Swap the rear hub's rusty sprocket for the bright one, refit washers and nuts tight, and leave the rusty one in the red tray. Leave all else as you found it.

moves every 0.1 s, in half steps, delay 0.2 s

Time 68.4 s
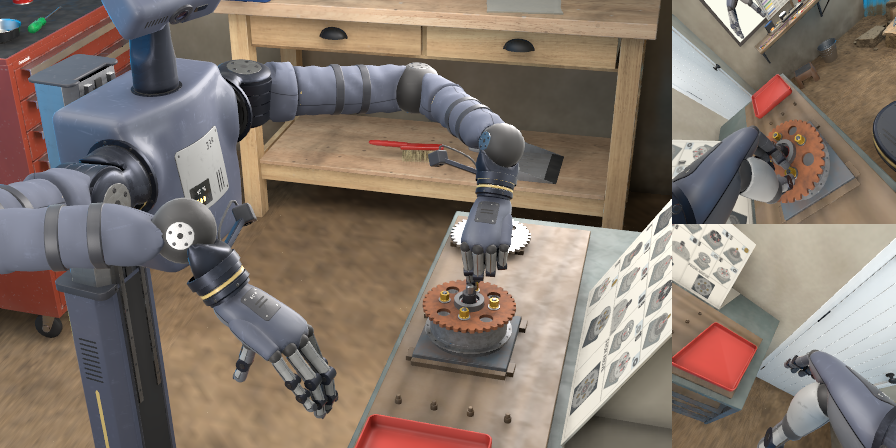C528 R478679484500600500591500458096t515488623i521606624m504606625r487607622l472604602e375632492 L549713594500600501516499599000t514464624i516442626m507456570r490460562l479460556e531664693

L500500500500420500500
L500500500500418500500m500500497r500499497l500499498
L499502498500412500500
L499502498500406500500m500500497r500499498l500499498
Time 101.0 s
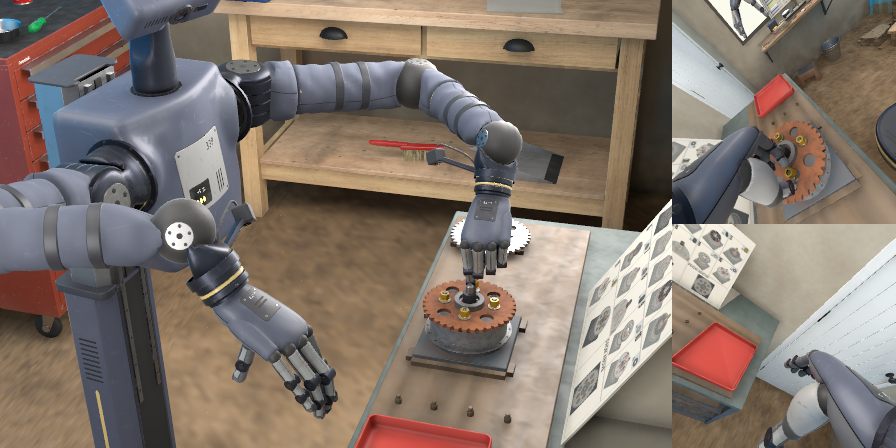C528 R478679484500600500591500458096t515488623i521606624m504606625r487607622l472604602e375632492 L549712594500600500549500587009t515471625i515436626m506457574r490460566l479461560e533666686

L499500498502578499500
L500500500502554499500
L501500502502534499500
L501500502502516499500
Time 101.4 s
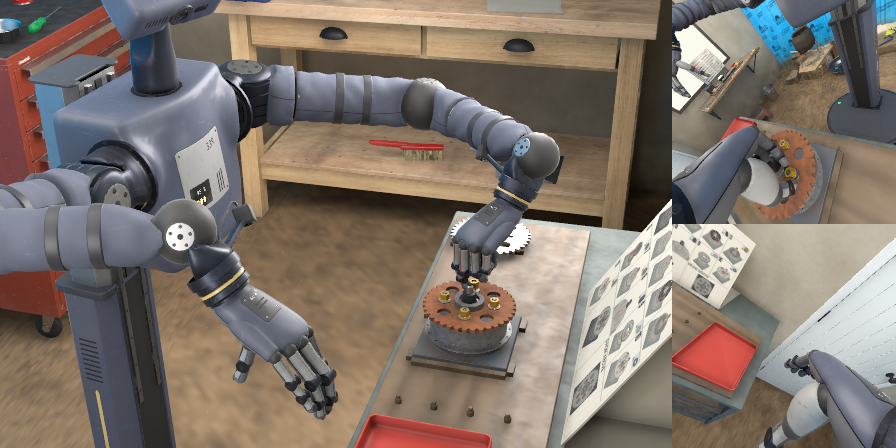C528 R478680484500600500591500458096t515488623i521606624m504606625r487607622l472604602e375632492 L549712594500600499590501544009t515471625i515436626m506457574r490460566l479461560e535668670

hold
hold
Lt500497500i500502500
L498502501t500493500i500506500
L498504501
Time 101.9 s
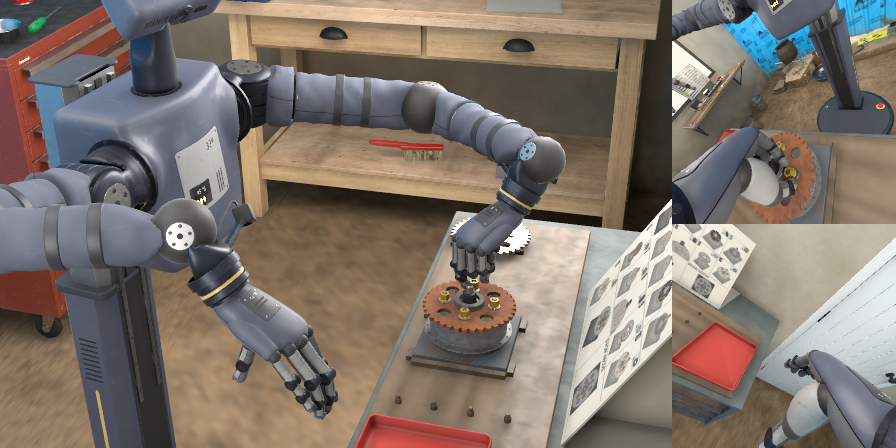C528 R478679484500600500591500458096t515488623i521606624m504606625r487607622l472604602e375632492 L549713594500600500592500540008t515469625i515437626m506457574r490460566l479461560e535667668

L500504500t500493500i501506500
L500502500500494500500t500497499i500502499
L500502500500474500500t501492497i501508497m500500499l500500499e499496529
L500502500500450500500t502486495i502512495m500500497r500500497l500500497
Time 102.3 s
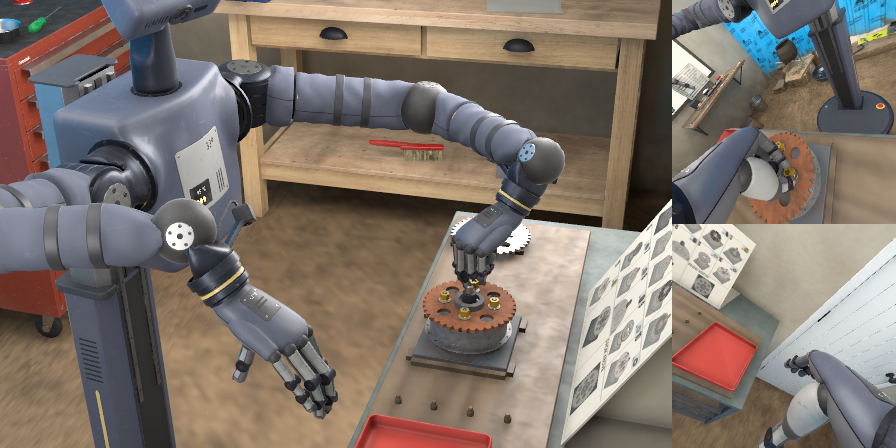C528 R478679484500600500591500458096t515488623i521606624m504606625r487607622l472604602e375632492 L549713594500600500591500542002t515466626i516441626m506457574r490460566l479461560e535668668

L501500502499424498500t502483494i502515495l501500497
L501500502499406498500m500500497r500500497e488496590
L501500502498402501500m500500497r500500497l501499497
L500500500498404501500t502485495m500500497
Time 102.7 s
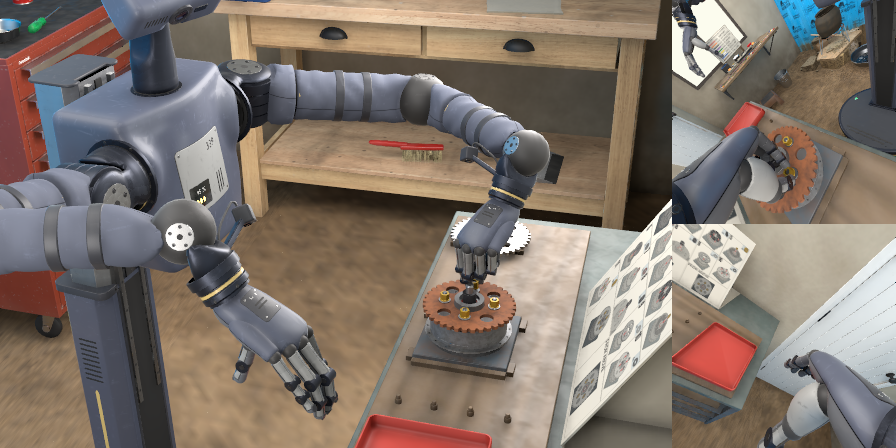C528 R478679484500600500591500458096t515488623i521606624m504606625r487607622l472604602e375632492 L549713594501600501558499582000t515464624i516442626m506456571r490460563l479461557e533667683

L500500500498410501500m500500497r500500497
L500500500497416499500m500500497r500500497l500500498e489472541
L501500502499420498500
L501500502500420500500m500500497r500499498l500500498e497496508
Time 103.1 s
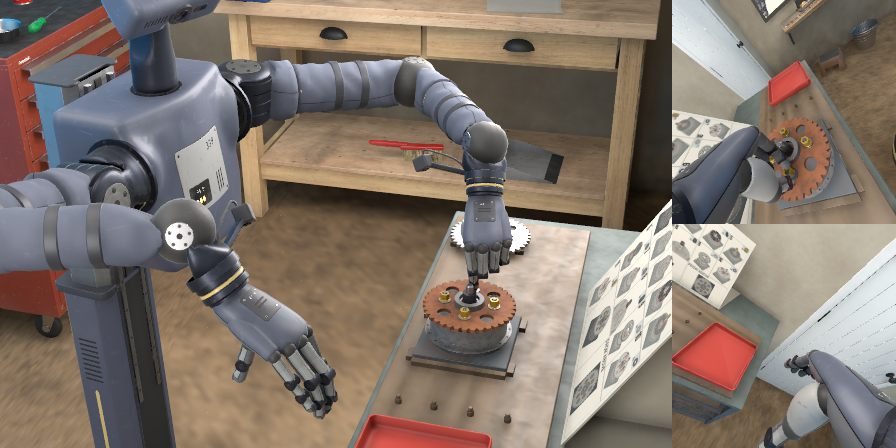C528 R478679484500600500591500458096t515488623i521606624m504606625r487607622l472604602e375632492 L549713594500600500494500600000t514464625i516442626m506456568r490460560l479460554e530663695

L500502500500418500500
L500502500500412500500m500500497r500499498l500499498
R501500502 L500500500500406500500
L500500500500400500500e518502440
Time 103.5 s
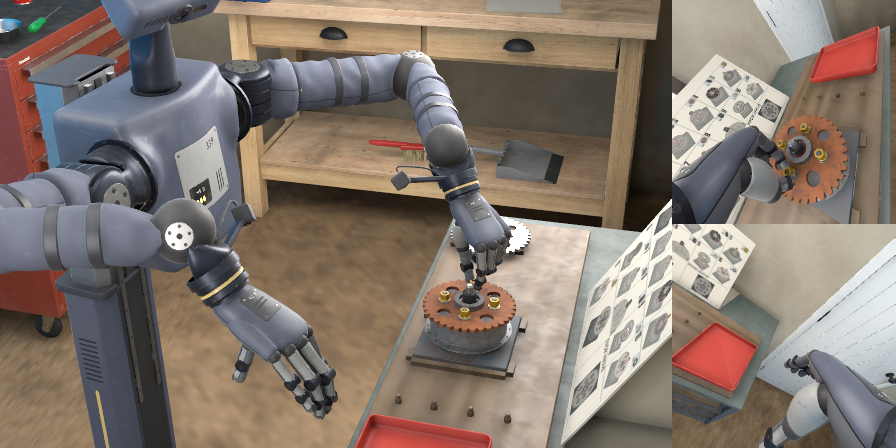C528 R478679484500600500591500458096t515488623i521606624m504606625r487607622l472604602e375632492 L549713594500600500430500572000t515464624i516442626m506456564r491459557l479459552e531663694

L500502500500398500500i503515494m500499499r499498499l500499500
R500500500 L500500500500398500500
L500500500503398501500e511508404
R500500500 L499502498503410501500e507488408
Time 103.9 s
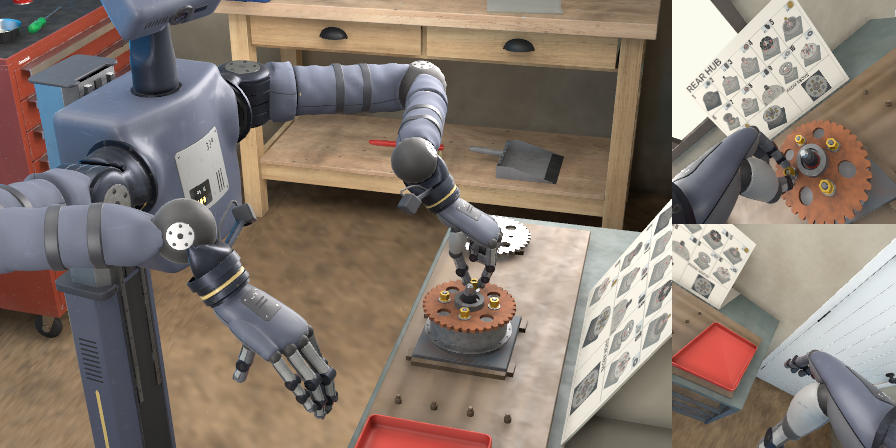C528 R478679484500600500591500458096t515488623i521606624m504606625r487607622l472604602e375632492 L549713594500600499401500514001t514464625i516442625m507455563r490458556l478458551e534664679

L499500498502428499500e503466425
L500500500502454499500e501468456
L500500500503480501500t505485495
hold
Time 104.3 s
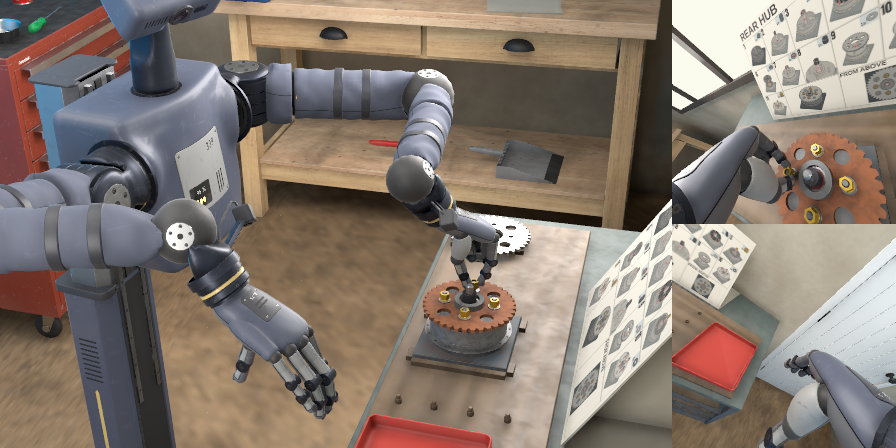C528 R478679484500600500591500458096t515488623i521606624m504606625r487607622l472604602e375632492 L549713594501600499408501462001t513464624i517442625m506455563r490457556l478458551e535660664

hold
L500496500t503486496i501513496e501486497
L500494500500504500500t501494498i500506498e500478500
L500494500500526500500t499500500i501500500e500470522
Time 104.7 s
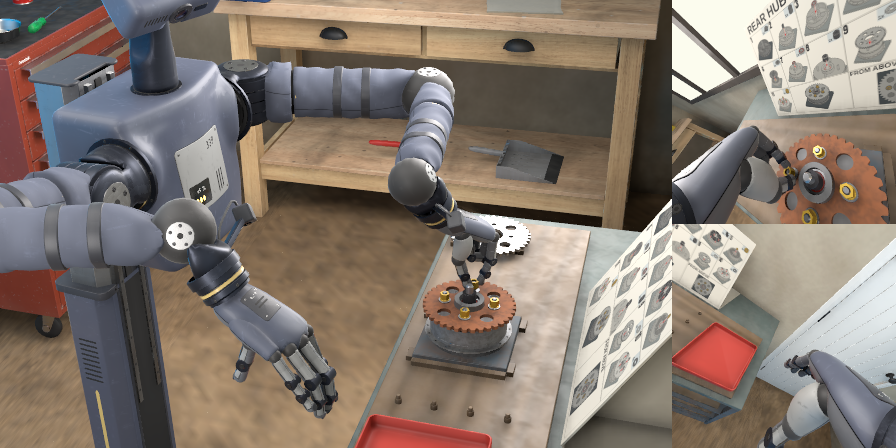C528 R478680484500600500591500458096t515488623i521606624m504606625r487607622l472604602e375632492 L549713594501600500408501460002t515465625i516442626m507455563r490457556l478458551e535658663

L500496500500552500500t500502500i501499500
L500496500500576500500t500503500i501497500
L501498502501594502500t500504500i500496500
L501498502501602502500t500504499i499496499m500500502r500502502l500501501
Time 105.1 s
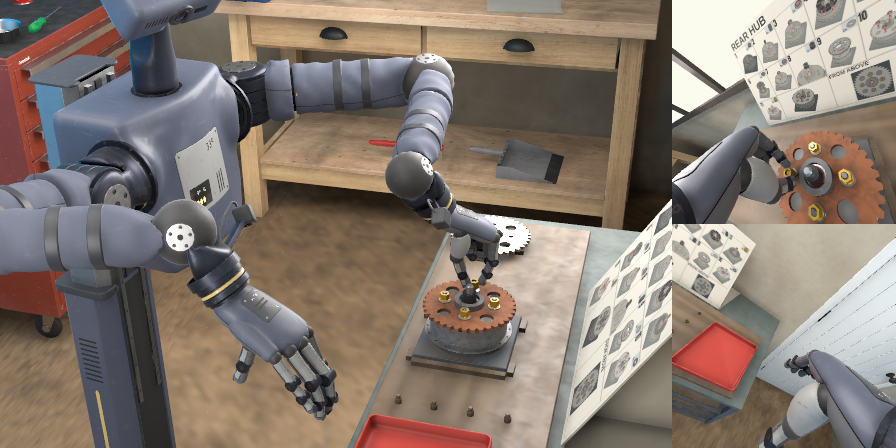C528 R478679484500600500591500458096t515488623i521606624m504606625r487607622l472604602e375632492 L549712593501600500400501494005t515467625i517439626m507455563r490457556l478458551e535654672

L499500503498602501500t500503500m500502507r500502506l501502505
L499500503498598501500i499499500m500501508r500500505l500501503
Re500500500 L501500502498594501500i499500500m500501507r500500503l501502504e483498562
R500500500 L501500502498586501500m500500505r500500502l501502503
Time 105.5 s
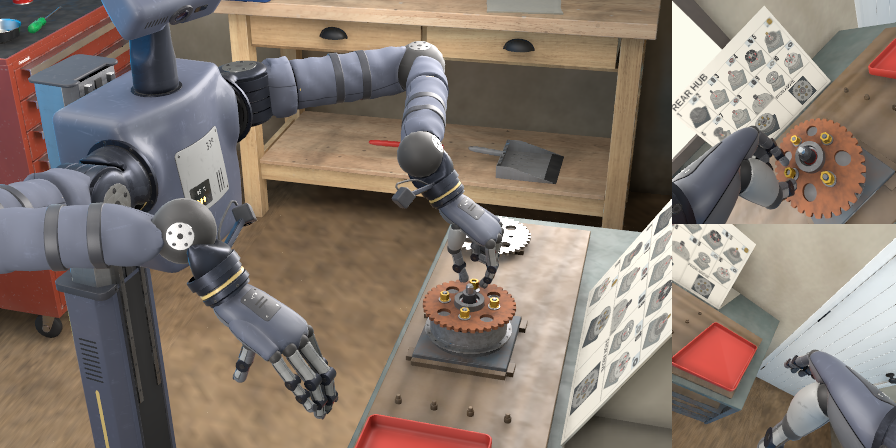C528 R478679484500600500591500458096t515488623i521606624m504606625r487607622l472604602e375632492 L548712594500600501429499571010t514471625i516435625m507457570r490459561l478460555e532655690

L502498499498578501500t501499500m500500502r500500502
L502500499498574501500m500500502r500500502l500500502
L502500499498572501500r500500502
L500500500498568501500r500500502l500500501
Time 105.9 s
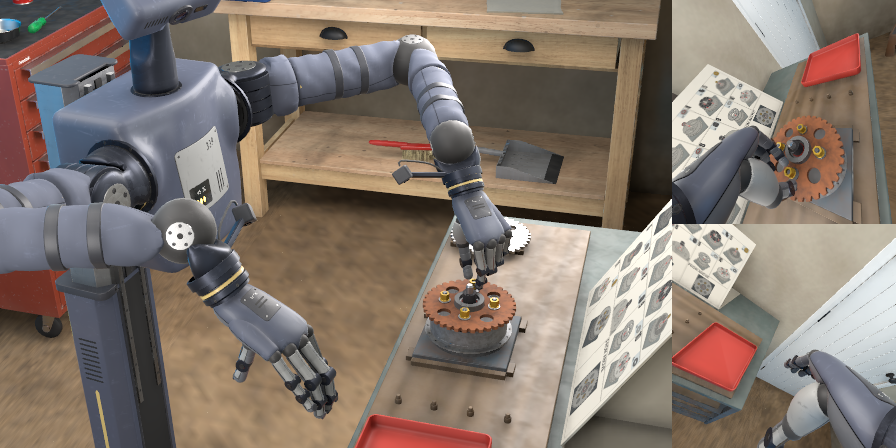C528 R478679484500600500591500458096t515488623i521606624m504606625r487607622l472604602e375632492 L549712594501600501474500596009t515471625i515436625m507457573r490459563l479462558e530655696

L500500500500554500500r500500502l500500501
L500500500500536500500
L498500501500518500500r500501501
L498500501
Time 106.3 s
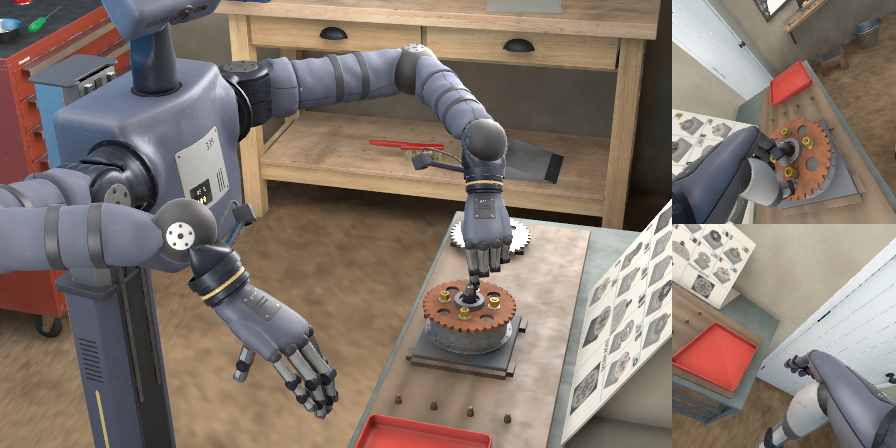C528 R478679484500600500591500458096t515488623i521606624m504606625r487607622l472604602e375632492 L549712594500600500515500599009t515470625i515436625m507457574r490459565l478461559e531659693

hold
hold
L500504500t500495499i500502500
L500506500t500494499i500504500
L500506500501498502500t500494500
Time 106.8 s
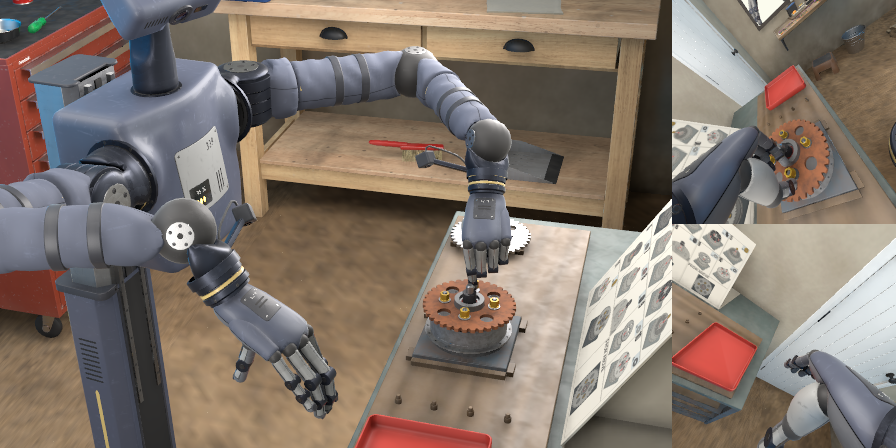C528 R478679484500600500591500458096t515488623i521606624m504606625r487607622l472604602e375632492 L549712594501600500516500599009t515470625i515436625m507457574r490460566l478461559e531660693

L501506502501494502500t500501500i501504500
R500500500 L501506502502472499500i501505500e498484512
L501506502502448499500i501505500
L501506502500434500500i500505500
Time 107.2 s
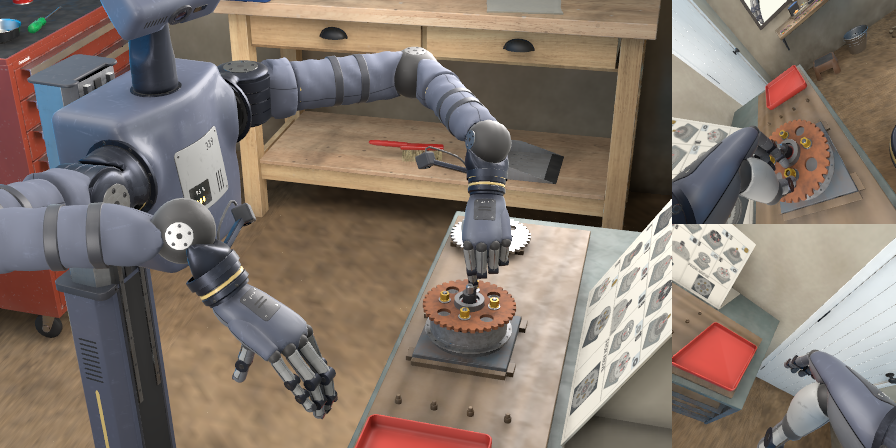C528 R478679484500600500591500458096t515488623i521606624m504606625r487607622l472604602e375632492 L548712593500600499511501599005t515468625i516439626m507457574r490460566l478461559e531658693

L499502503500430500500t500496499i500503499
L499502503502428499500t501491498i501508497m500500498r500499498l501499499e502514499
R503500501 L501500502500420500500t501486496i502513495m500500497r500500497l501499497
L501498502500414500500t501487496i502514494m500500497
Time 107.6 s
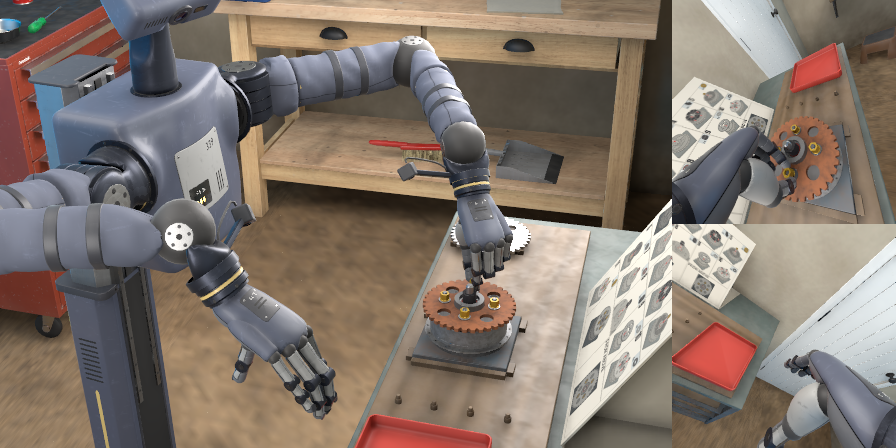C528 R478679484500600500591500458096t515488623i521606624m504606625r487607622l472604602e375632492 L548713594500600500463500593003t515467624i516441626m507457574r490460566l478461559e530656695

L500496500500408500500t501487496i503514495m500500497r500500497l501500497
L500496500500398500500m500500497r500500497
L500496500499402498500m500500497l500500498e518496419
L500498500501420497500m500500497r500500497l500500498
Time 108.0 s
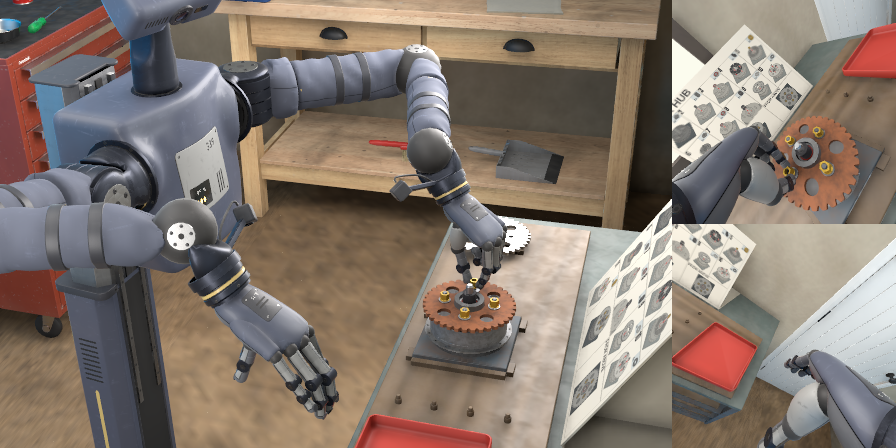C528 R478679484500600500591500458096t515488623i521606624m504606625r487607622l472604602e375632492 L549713594499600500409499542000t516465624i517442625m507457570r490460562l479461555e533659686

R498500501 L499498498502446499500
Li501514495m500500497r500499497l500499498
L500498500500494500500
hold
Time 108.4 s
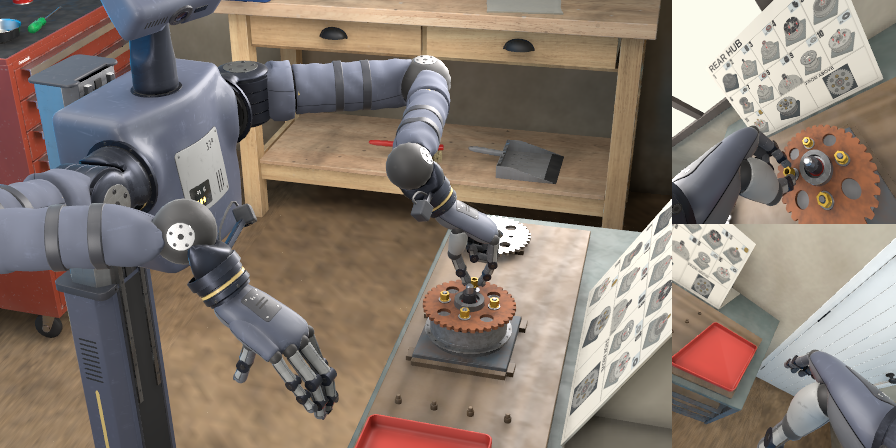C528 R478680484500600500591500458096t515488623i521606624m504606625r487607622l472604602e375632492 L549713594500600500400500501001t515465624i517442626m507457566r490460559l479460553e535659675

Lm500499498r500499498l500499499
hold
L499496498
L498490501m500499499r499498499l500499499
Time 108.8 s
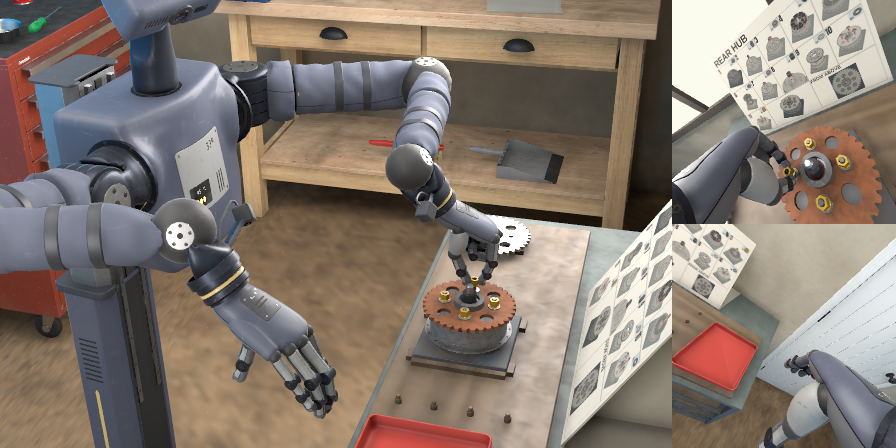C528 R478679485500600500591500458096t515488623i521606624m504606625r487607622l472604602e375632492 L549712594500600500400500501001t515465624i517442626m507456564r490459557l478459552e535659674

L498484501
L500474504501502502500
L499466509501506502500
L501466523500512500500
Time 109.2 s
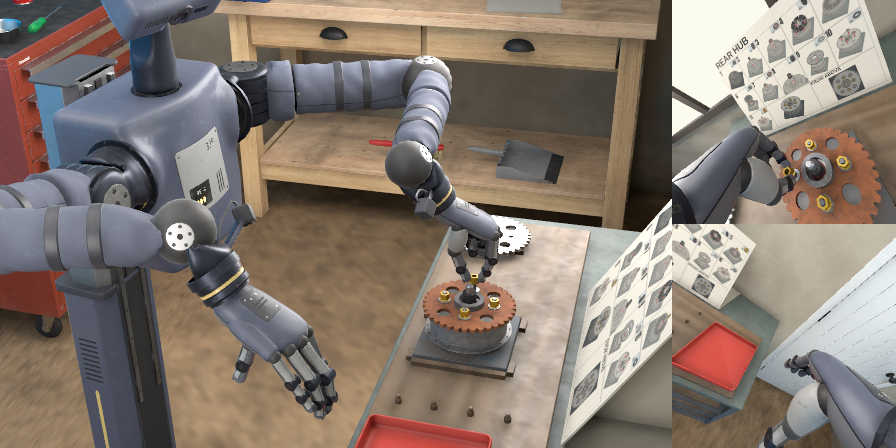C528 R478680484500600500591500458096t515488623i521606624m504606625r487607622l472604602e375632492 L548709594500600500400500501002t515465624i517442626m507455563r490457556l478458551e535657675

L500474546500516500500
L501490565500520500500
L501506574500524500500e475500595
L501528574500528500500e468510598
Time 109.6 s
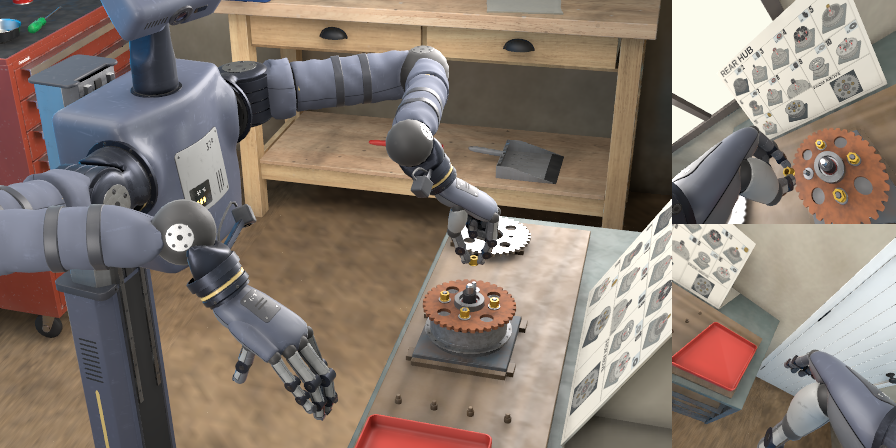C528 R478680484500600500591500458096t515488623i521606624m504606625r487607622l472604602e375632492 L549704603500600500401500513002t515465624i517442626m507455563r490457556l478458551e533655687

L501550565500530500500e465522591
L501568554500530500500e463526577
L499580544500530500500t502487496
L499582533500528500500
